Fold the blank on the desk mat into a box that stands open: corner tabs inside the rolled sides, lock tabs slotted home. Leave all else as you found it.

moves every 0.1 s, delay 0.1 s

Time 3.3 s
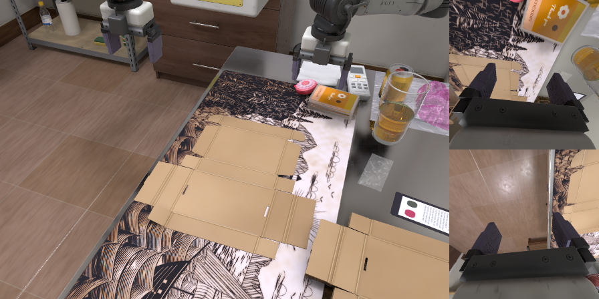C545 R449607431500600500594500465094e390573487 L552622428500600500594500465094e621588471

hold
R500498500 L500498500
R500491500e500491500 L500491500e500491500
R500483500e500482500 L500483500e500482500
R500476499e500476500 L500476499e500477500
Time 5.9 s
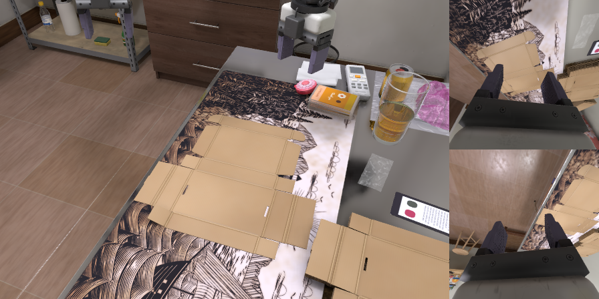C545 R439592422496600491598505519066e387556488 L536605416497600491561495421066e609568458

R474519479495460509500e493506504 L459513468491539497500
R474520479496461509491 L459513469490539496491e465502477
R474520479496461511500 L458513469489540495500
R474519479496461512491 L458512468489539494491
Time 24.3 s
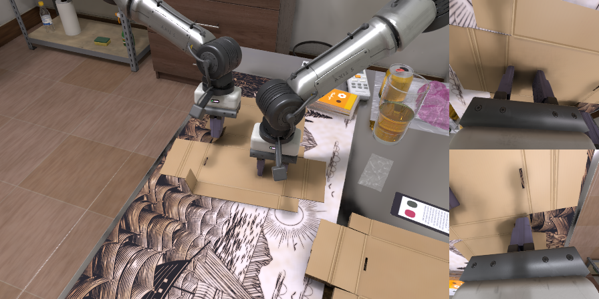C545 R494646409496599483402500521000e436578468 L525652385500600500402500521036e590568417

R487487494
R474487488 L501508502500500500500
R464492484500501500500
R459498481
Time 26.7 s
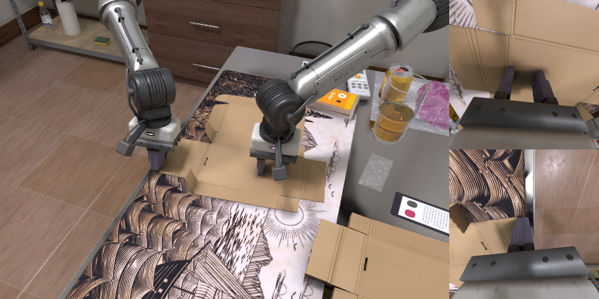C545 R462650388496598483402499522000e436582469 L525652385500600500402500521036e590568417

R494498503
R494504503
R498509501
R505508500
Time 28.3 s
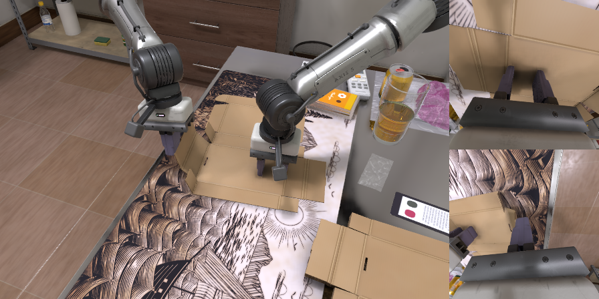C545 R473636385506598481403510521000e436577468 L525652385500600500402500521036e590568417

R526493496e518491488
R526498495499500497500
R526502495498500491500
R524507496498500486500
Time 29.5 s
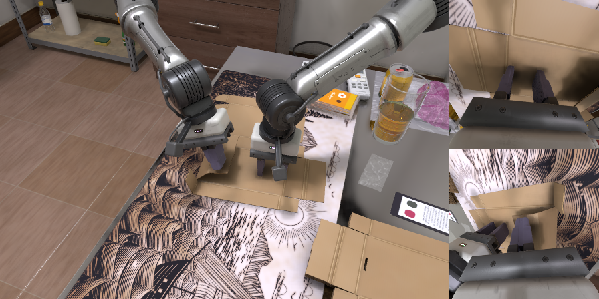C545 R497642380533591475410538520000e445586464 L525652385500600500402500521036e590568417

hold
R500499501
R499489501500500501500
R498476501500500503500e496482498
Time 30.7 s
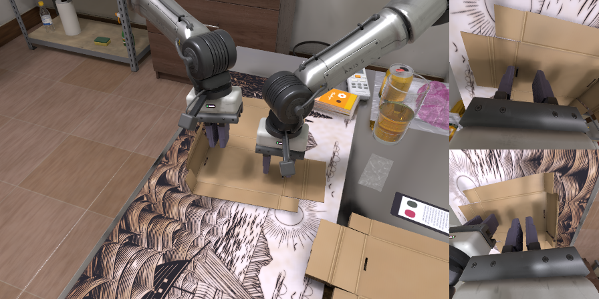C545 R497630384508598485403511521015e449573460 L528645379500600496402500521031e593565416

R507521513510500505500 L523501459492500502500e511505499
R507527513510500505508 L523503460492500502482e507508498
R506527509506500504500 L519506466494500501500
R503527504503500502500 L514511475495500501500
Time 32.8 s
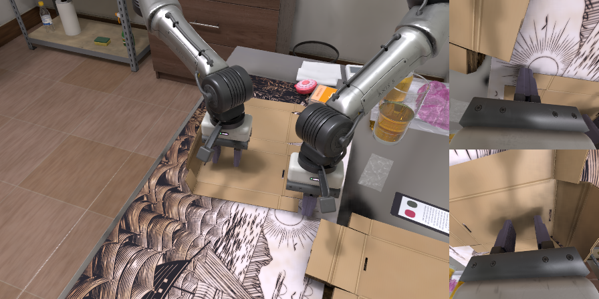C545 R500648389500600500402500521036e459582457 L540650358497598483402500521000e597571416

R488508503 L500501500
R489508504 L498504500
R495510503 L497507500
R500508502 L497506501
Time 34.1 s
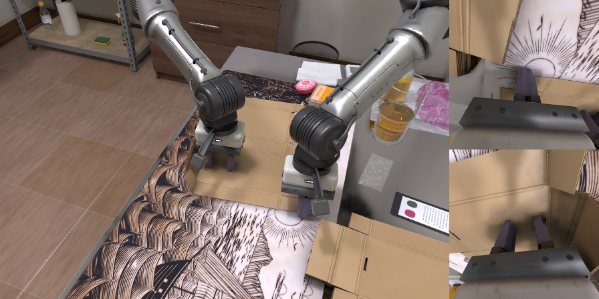C545 R497652390500600500402500521036e457584458 L538652358497598483402501521000e594573416

L496496502
L497495502
L502496501
L507499500
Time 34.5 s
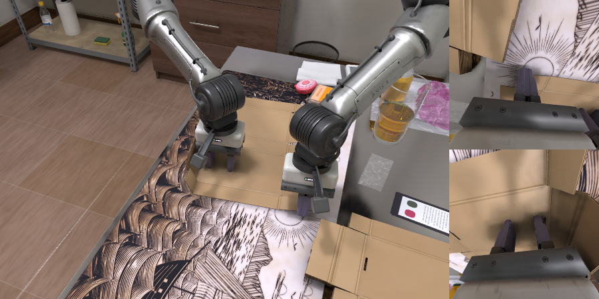C545 R497652390500600500402500521036e457584458 L538650358497598483402501521000e594572416

L507503500
L502505500
L495505502
L492501503e492497501
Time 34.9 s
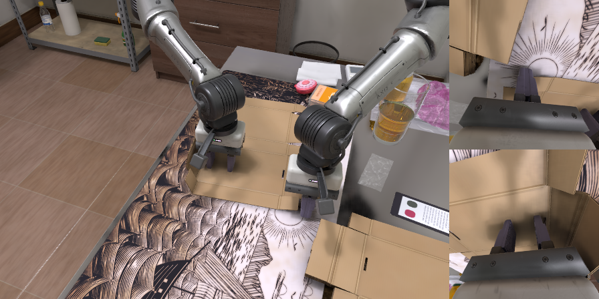C545 R497652390500600500402500521036e457584458 L539651358497598483402500521000e596572416

Re502500498 L493496503
L495492502
L494489502
L491488503
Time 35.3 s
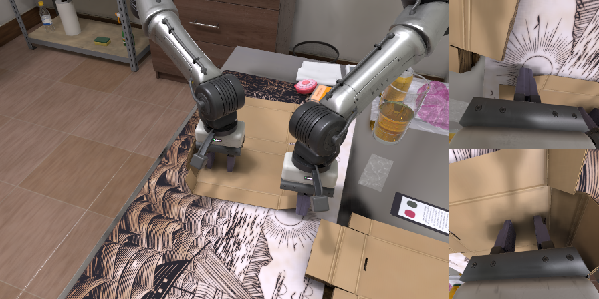C545 R497652390500600500402500521036e457583458 L537649358497598483402501521000e594571416

L487491503
L484495504500500501500
L481499506501500504500
L481499506502500507500
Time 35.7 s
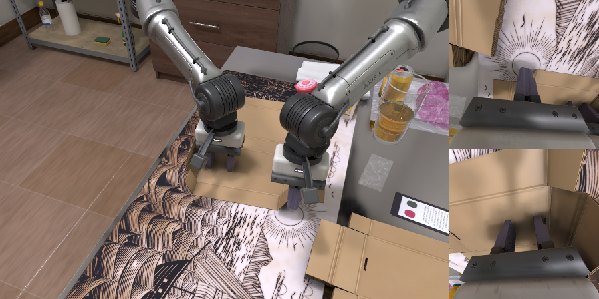C545 R497652390500600500402500521036e457583458 L532646359496598483402499521000e592569417

L482500505502500508500
L484501505501500507500
L489501504501500505500
hold
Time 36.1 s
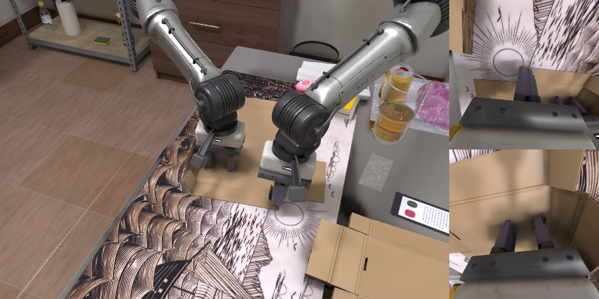C545 R497652390500600500402500521036e457583458 L524646361486598485403489521000e590572417

hold
hold
hold
hold
L501501501
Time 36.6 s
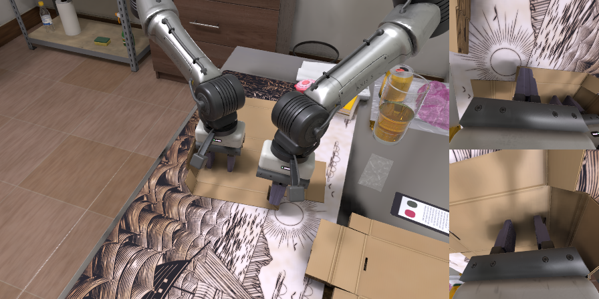C545 R497652390500600500402500521036e457583458 L524645361485598486403488521000e590572417

hold
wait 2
L505495505499500496500e502489500
L511489511498500493500e507479498
L520487521498499492500e518472498
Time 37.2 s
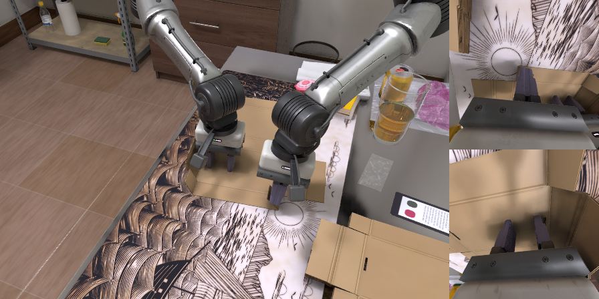C545 R497652390500600500402500521036e457583458 L525645362486598485403490521000e591571417

L527491531499499492500e526469499
L531497539
L530502542e538485500
L530507544e541497501
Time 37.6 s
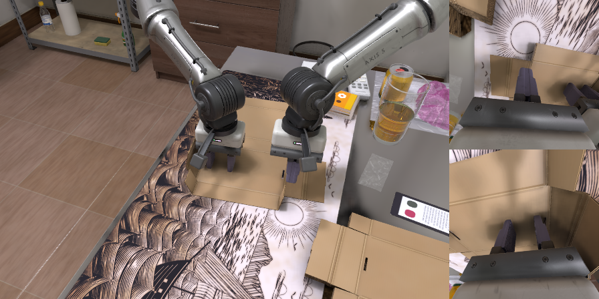C545 R497652390500600500402500521036e457583458 L534640373496598482402500521000e600559416

L528507543e538496503
L523513538e527504502
L517518532e521515501
L509519524e512518500
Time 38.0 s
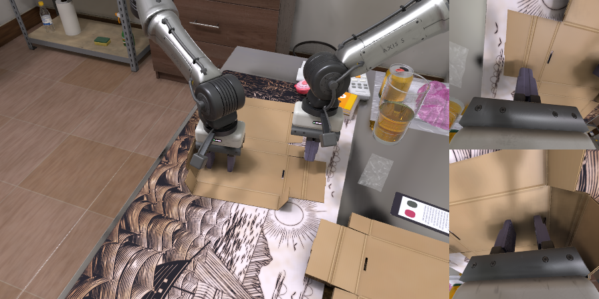C545 R497652390500600500402500521036e457583458 L545644390496598482402500521000e615557417

L505516515
L500513507
L499510504
L497506503
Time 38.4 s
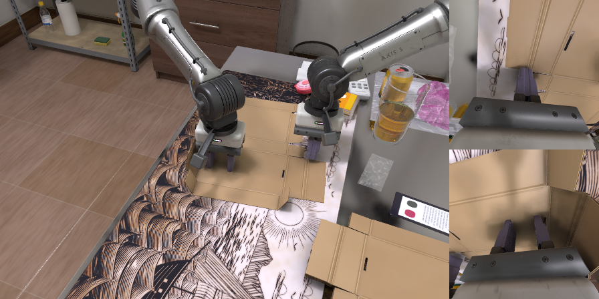C545 R497652390500600500402500521036e457583458 L548651397496598483402500521000e619563417

L496503502
L494502502
L492502503
hold
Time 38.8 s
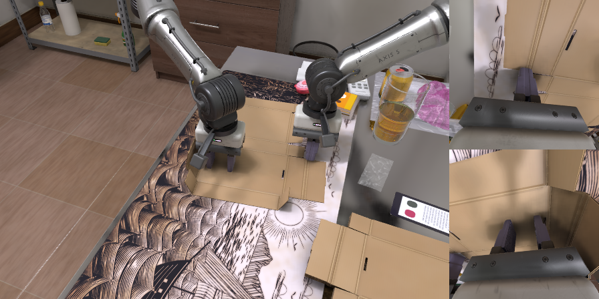C545 R497652390500600500402500521036e457583458 L547652397497599483402500521000e617564417

hold
hold
L497500501
L496498502
L496496502
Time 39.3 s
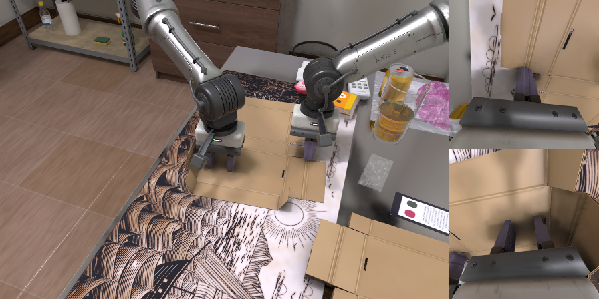C545 R497652390500600500402500521036e457583458 L546652397497599483402501521000e617564417

L497494501
L502495500
L507498499
L507504499500500500500
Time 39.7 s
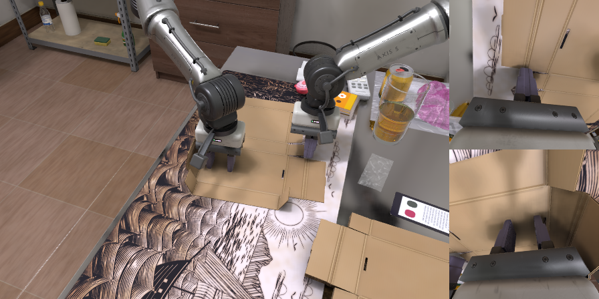C545 R497652390500600500402500521036e457583458 L547650397496598483402500521000e617563417

L502507501
L495505503
L492501503
L493496502
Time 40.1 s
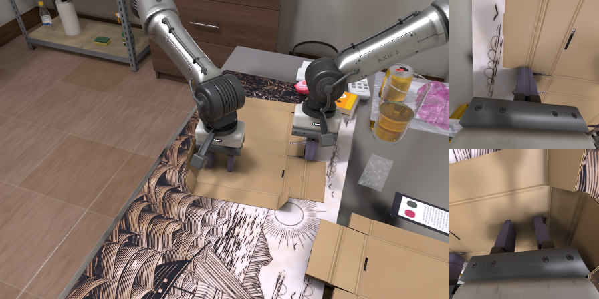C545 R497652390500600500402500521036e457583458 L547651397497598483402500521000e618564417

L495493501
L494489502
L491488502
L487491503
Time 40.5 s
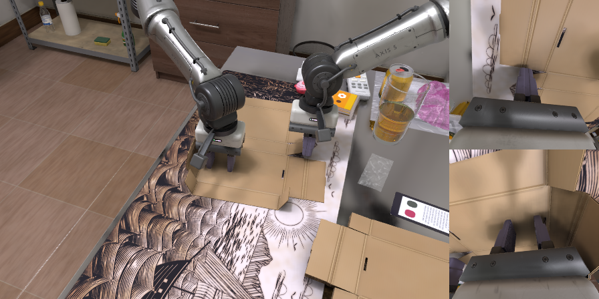C545 R497652390500600500402500521036e457583458 L545648398497599483402501521000e617563417

L483496504500500501500
L479499505501500504500
L477502506501500507500e490503499
L481501505501500509500
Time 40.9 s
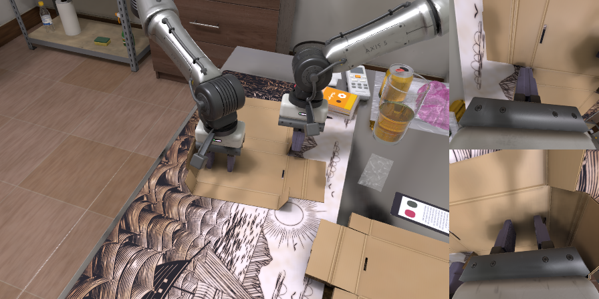C545 R497652390500600500402500521036e457583458 L538646399494599484402497521000e613562416

L484501505502500508500
L490500503501499505500
hold
L500500501500500501500
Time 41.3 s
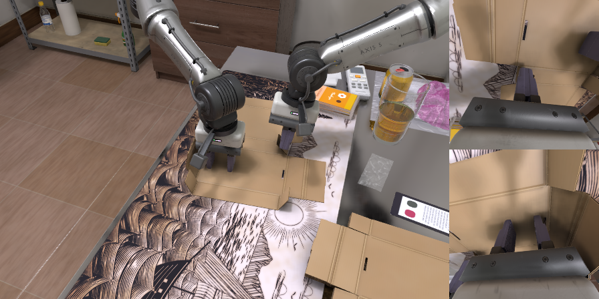C545 R497652390500600500402500521036e457583458 L532646400485598485403488520000e611563416

hold
hold
L503495497500500496500
L507489492499500493500
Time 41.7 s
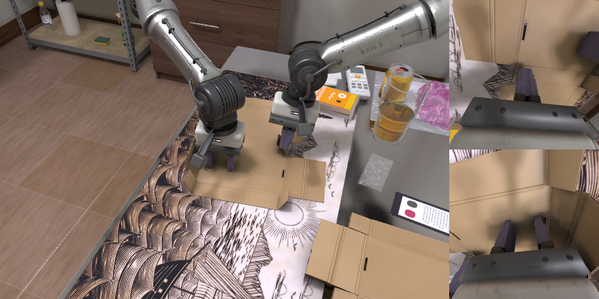C545 R497652390500600500402500521036e457583458 L533646400485598485403488521000e612564416

L515487481498500492500
L524490472498500492500
L529496465499500495500
L531502463
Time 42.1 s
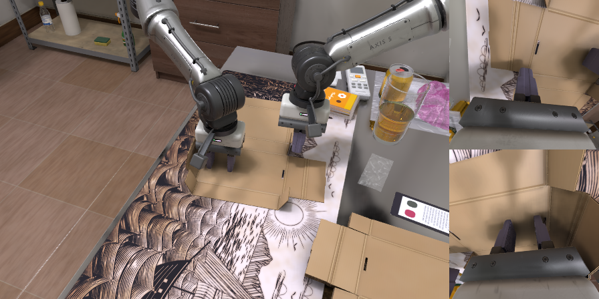C545 R497652390500600500402500521036e457583458 L540641391496598483402499521000e612560417

L532506462e514505501
L530507462
L523511466
L516517472
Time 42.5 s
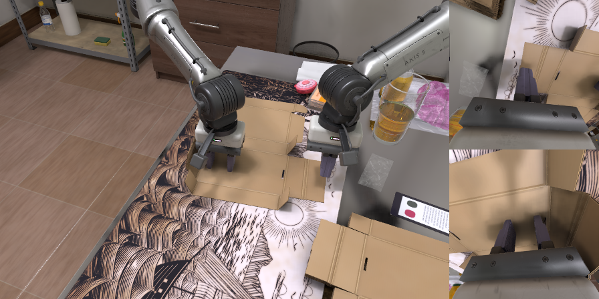C545 R497652390500600500402500521036e457583458 L552643375496599483402500521000e619562417

L506518481
L500516489
L497513496
L498511500
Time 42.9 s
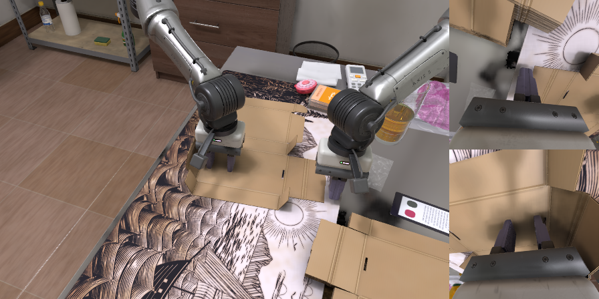C545 R497652390500600500402500521036e457583458 L555650367496599483402500521000e617568417

L497506502
L496503503
L494502503
L493502503500500500500
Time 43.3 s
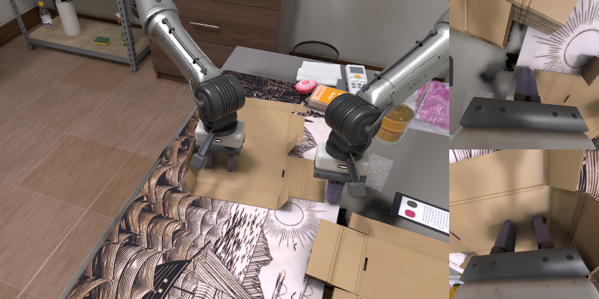C545 R497652390500600500402500521036e457583458 L554652367497599483402500521000e616570417

L494502503
hold
hold
L497500502
L497498503
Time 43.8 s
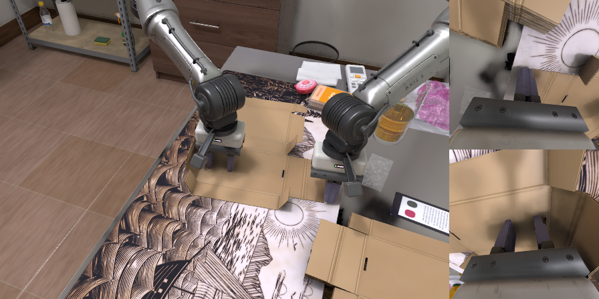C545 R497652390500600500402500521036e457583458 L553652367497599483402501521000e615570417

L497494503
L497492502
L502493501
L507498500
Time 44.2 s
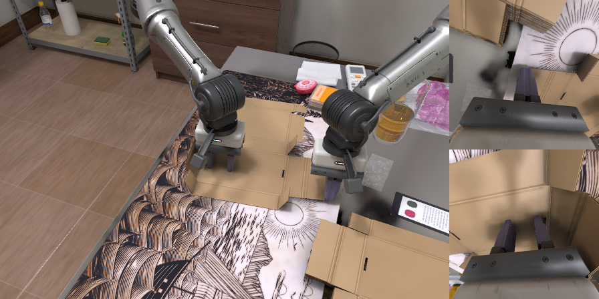C545 R497652390500600500402500521036e457583458 L553649368497599483402501521000e615569417

L507505500e503500500
L502510501
R500508503 L495507502
L492502503500500501500
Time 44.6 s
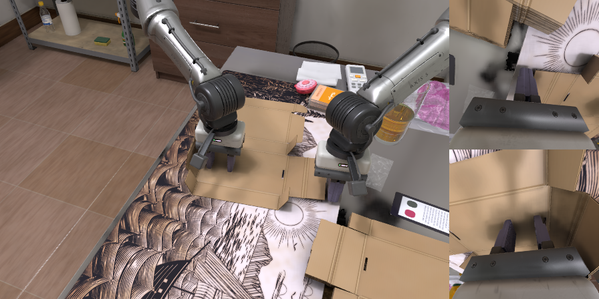C545 R497652390500600500402500521036e457583458 L554651367497599483402500521000e616569417

L492495503501500506500
L494491503503500511500
L493486503503500514500
L491484503503500514500
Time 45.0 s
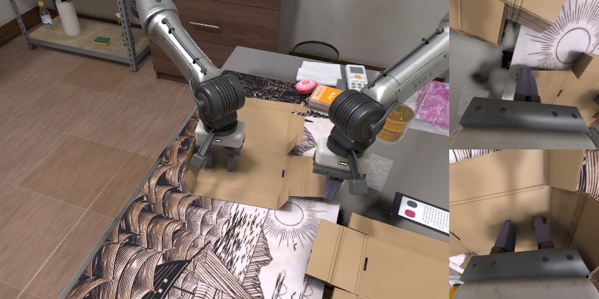C545 R497652390500600500402500521036e457583458 L552649368487598485403490521000e618569417

L488482504502500509500
L486482505
L483483505500500497500e486486498
L481485506499500493500e478482497
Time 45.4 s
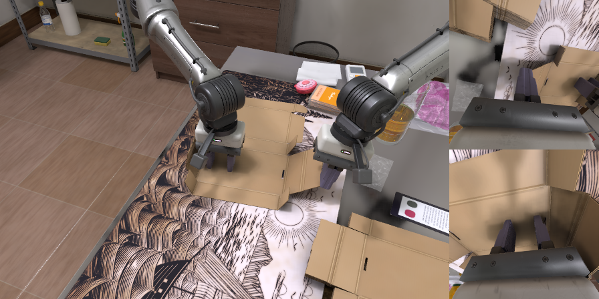C545 R497652390500600500402500521036e457583458 L548641369478597487404481520000e622568418

L479486506497500490500
L480487506497500490500
L478490506498500492500
L476494506
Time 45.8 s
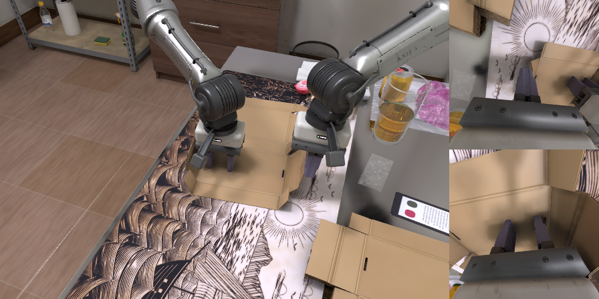C545 R497652390500600500402500521036e457583458 L539635371491598484402494521000e612562416

L475497507501500501500
L477501506502500505500
L480504506502500508500
L482506506502500509500e495507499
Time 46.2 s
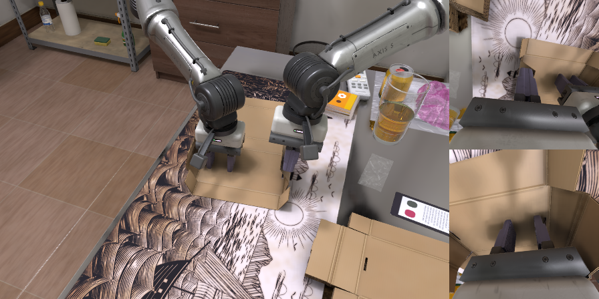C545 R497652390500600500402500521036e457583458 L529634372488598485403491521000e604562416

L489505504e496502500
L496503502500500502500e498500500
Le502502500
hold
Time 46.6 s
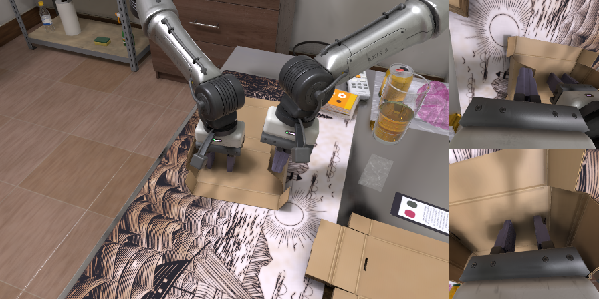C545 R497652390500600500402500521036e457583458 L525636373482597486403485521000e602564416

hold
hold
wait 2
L500501502
hold
